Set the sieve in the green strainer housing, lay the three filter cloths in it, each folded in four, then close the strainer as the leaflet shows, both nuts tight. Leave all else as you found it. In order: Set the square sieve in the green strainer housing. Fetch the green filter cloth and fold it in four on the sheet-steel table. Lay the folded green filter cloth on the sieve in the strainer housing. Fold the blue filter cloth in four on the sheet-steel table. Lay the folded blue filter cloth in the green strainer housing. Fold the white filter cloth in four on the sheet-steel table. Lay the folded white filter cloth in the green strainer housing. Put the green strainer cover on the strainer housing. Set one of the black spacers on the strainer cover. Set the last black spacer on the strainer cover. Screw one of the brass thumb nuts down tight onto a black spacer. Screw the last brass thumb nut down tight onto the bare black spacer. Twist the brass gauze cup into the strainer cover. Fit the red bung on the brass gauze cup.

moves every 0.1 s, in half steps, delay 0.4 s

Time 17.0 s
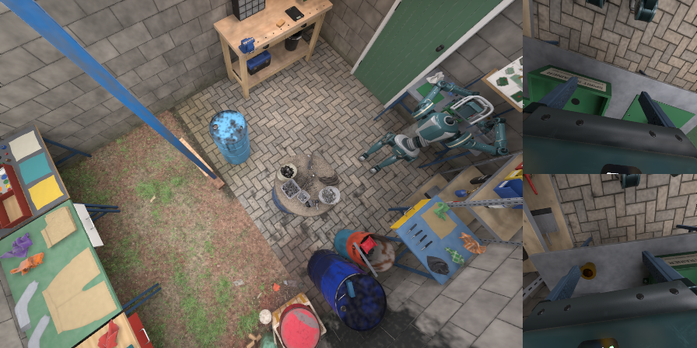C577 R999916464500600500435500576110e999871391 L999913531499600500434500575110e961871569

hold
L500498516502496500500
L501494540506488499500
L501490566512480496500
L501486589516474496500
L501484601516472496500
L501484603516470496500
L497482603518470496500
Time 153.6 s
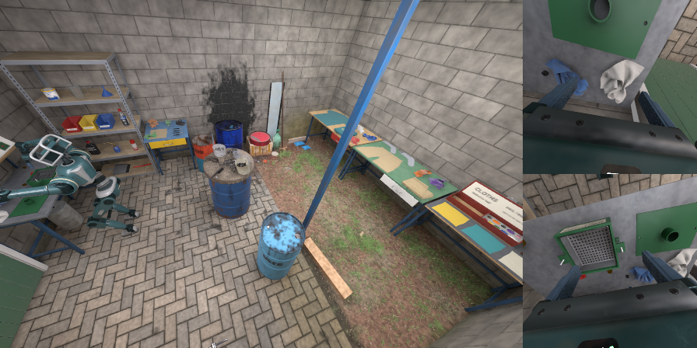C543 R000816580484598493537499407110e000789654 L000835488481598493535500406110e026792466

L500500500
L497516493501500502460
L492546480498500505460
L488570466497500508460
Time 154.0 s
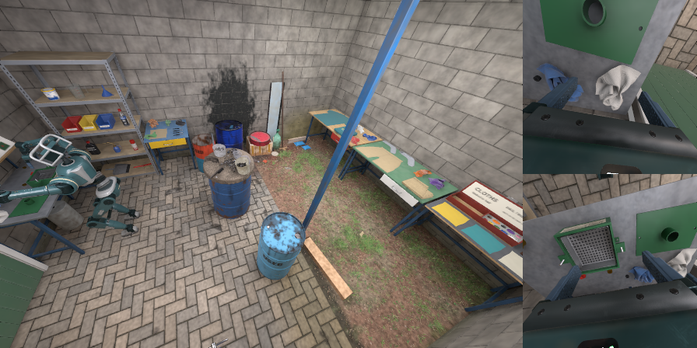C543 R000816580484598493537499407110e000789654 L000840486487599495536500407110e025794465

L487578462497500510460
L488578464497500510460e509532479
L488576464497500508464e509532484
L491562471499500507500e506530487
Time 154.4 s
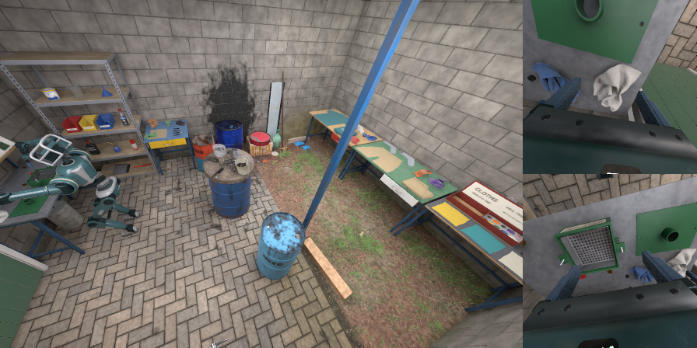C543 R000816580484598493537499407110e000789654 L000846483485599494536500407094e026797463

L496532484e502512495
Le500498500
hold
hold
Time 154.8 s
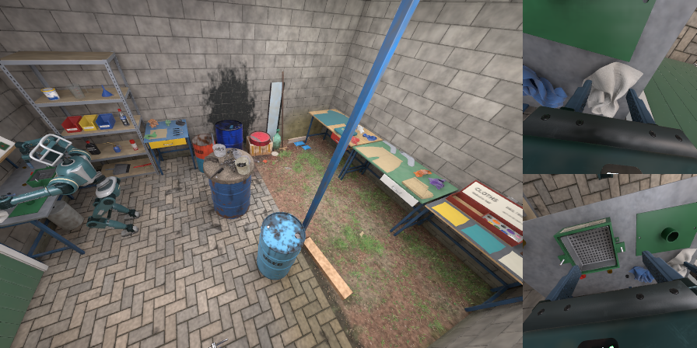C543 R000816580484598493537499407110e000789654 L000864474479597492536500407058e028805459

L500504500
L498508501
L497510499
L497510499
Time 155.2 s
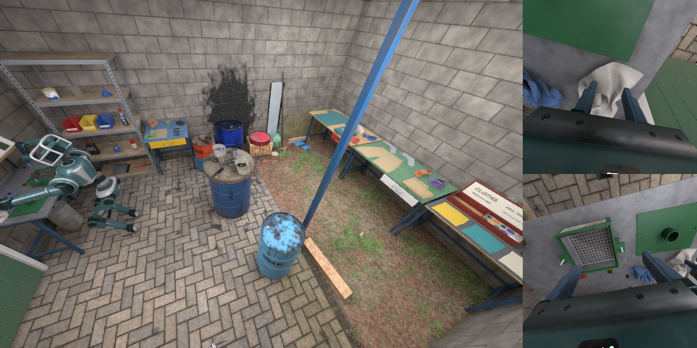C543 R000816580484598493537499407110e000789654 L000865473478597492536500407045e028806458

L497510499
L497510499
L497510499
L497512499
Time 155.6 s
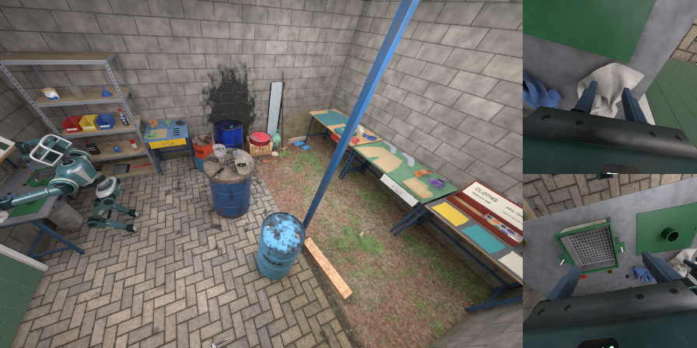C543 R000816580484598493537499407110e000789654 L000867473478597492536500407045e028807458

L497512499
L498510501
L498510501
L497512499
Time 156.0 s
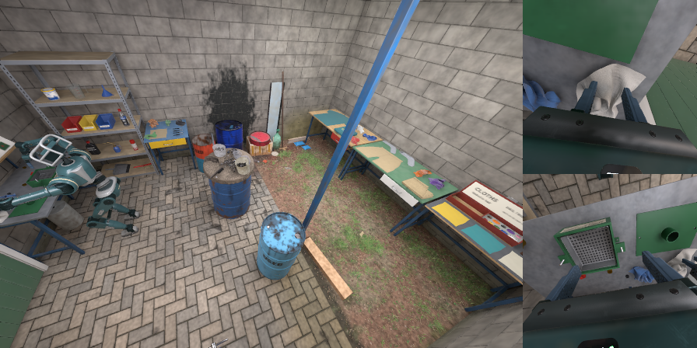C543 R000816580484598493537499407110e000789654 L000869473478597492536500407045e027808458

L497512497
L497510499
L497510499
L497510499
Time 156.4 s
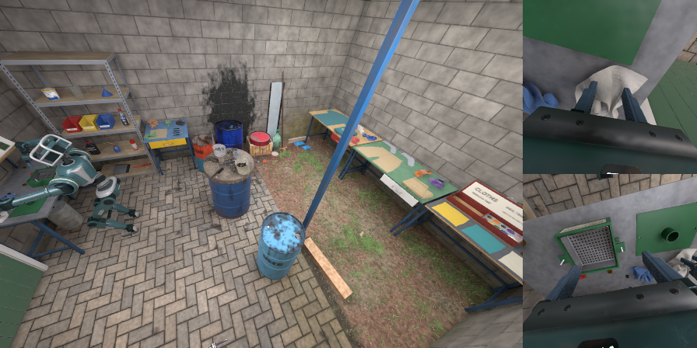C543 R000816580484598493537499407110e000789654 L000872473478597492536500407045e027809459

L497510499
L498512501
L497512499
L497510499
